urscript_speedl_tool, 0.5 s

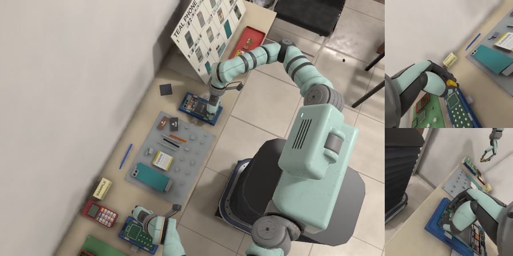R 85 1243 441, 7 100 -5, -47 -2 -88, 6, tips 14 26 90, 15 53 92, 5 36 61. L -163 1137 41, 0 100 0, 90 0 -43, 5, tips 12 -31 104, 22 -48 106, 5 -47 105. Base. Camera 1257, 0 96 29, 100 0 0

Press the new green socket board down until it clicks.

speedl(in_tool([0.005, -0.002, -0.015, 0.00, 0.00, 0.20]), a=5) # right
rq_move(173) # right
set_thumb([-0.004, -0.028, 0.002]) # right
set_index([-0.004, 0.028, -0.002]) # right
set_middle([0.000, 0.000, 0.000]) # right
speedl(in_tool([0.000, 0.000, 0.000, 0.00, 0.00, 0.00]), a=5) # left
rq_move(255) # left
set_thumb([0.000, 0.000, 0.000]) # left
set_index([0.000, 0.000, 0.000]) # left
set_middle([0.000, 0.000, 0.000]) # left
set_base([0.000, 0.000, 0.000])
